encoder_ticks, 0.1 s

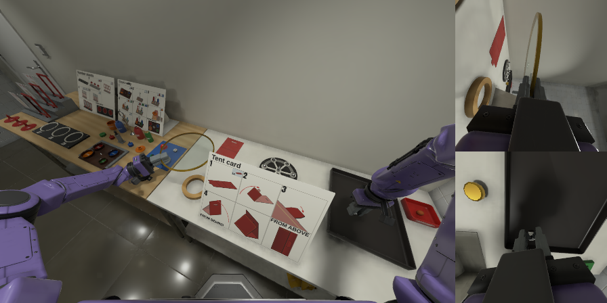R joints 143 15 -34 113 23 -31 -33, 376 -494 87, -1 -6 -100, -13 -99 6, 20. L joints 90 55 44 69 71 -84 -24, 603 288 148, 44 -89 9, -3 8 100, 11. Torso joints 803. Base. Head 0 46. Camera 132 0 671, 70 0 -72, 0 -100 0
3671,2216,1660,3339,2309,1692,1670,20,3075,2674,2545,2832,2861,1097,1775,11,803,0,0,2048,2049,2570

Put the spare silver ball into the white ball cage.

3625,2184,1749,3260,2300,1652,1671,0,3064,2675,2555,2832,2875,1082,1774,0,804,0,0,2048,2048,2568
